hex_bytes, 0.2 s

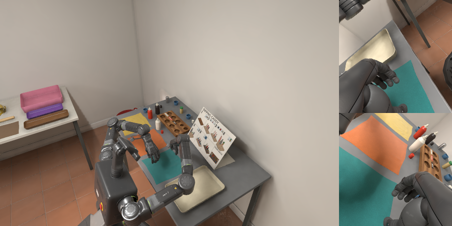R 8 1171 1151, 0 100 -1, -44 1 90, 43, tips 15 19 124, 21 77 125, 4 78 125, -12 80 122, -28 82 109. L -160 1172 1077, 1 100 0, -54 1 84, 43, tips 15 -20 124, 21 -77 125, 4 -79 125, -12 -80 122, -27 -81 109. Base. Camera 1281, -1 58 81, 100 2 0

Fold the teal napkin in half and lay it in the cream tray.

8018458297F27F57917FF7FE7A27FB7FF8267FF8008008008008008008007F280180E7B78257FD80587D8007FE86B8068007E07FC800800800800800800800800800800800800
